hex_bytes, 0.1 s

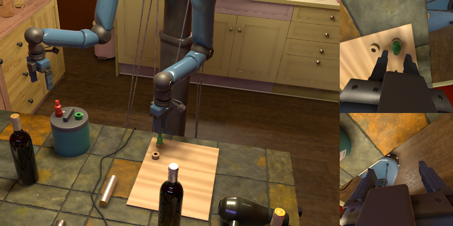R -522 887 1442, 0 100 0, -82 0 57, 94. L 12 960 1246, -1 100 -1, 60 1 80, 36. Base. Camera 1072, 3 58 82, 100 -5 0

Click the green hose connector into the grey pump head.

8008008008008008000007FE80082A7E27FF8019C9800800800
